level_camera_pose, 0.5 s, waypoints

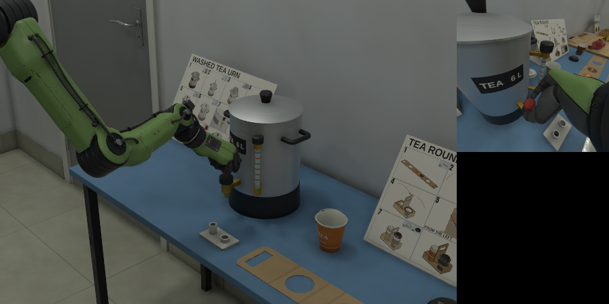R -13 861 1648, 12 88 45, 94 4 -34, 20, tips 15 22 124, 15 71 125, 6 43 72, -10 40 64. Base. Camera 1026, 0 44 90, 100 1 0
R497715662512588545594504466020t500500500i500500500m500500500r500500500 B500500500

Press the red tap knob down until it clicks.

R496710662515588545592504462020i500501500m500500502r500500502
